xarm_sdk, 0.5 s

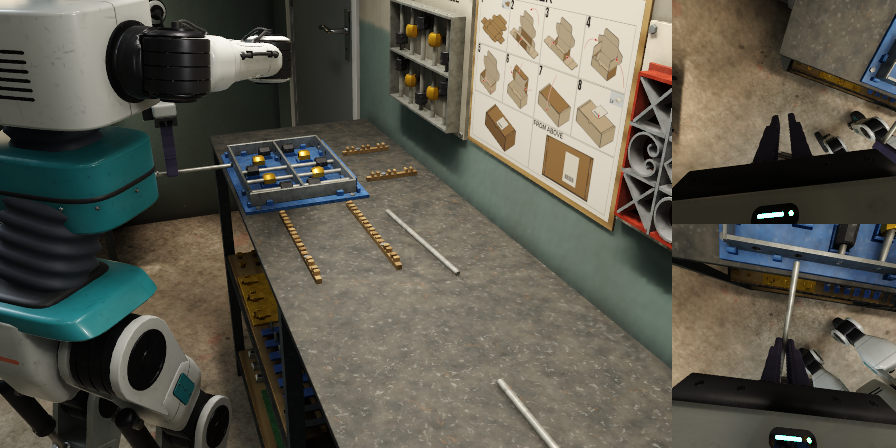R 418 63 29, 0 0 -100, -79 -61 0, 9. L 625 216 81, 0 0 -100, -42 -91 0, 17. Base. Camera -743 -789 552, 84 33 -43, 36 -93 -2
right.set_servo_cartesian([417.8, 62.6, 28.7, 179.8, -0.1, -52.4])
right.set_gripper_position(61)
left.set_servo_cartesian([625.3, 216.5, 81.2, -179.9, 0.3, -24.6])
left.set_gripper_position(111)
base.move(0.0, 0.0, 0.0)

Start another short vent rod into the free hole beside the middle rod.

right.set_servo_cartesian([424.9, 52.2, 31.6, 179.8, -0.2, -52.4])
right.set_gripper_position(47)
left.set_servo_cartesian([624.9, 216.4, 81.6, -179.9, 0.3, -24.6])
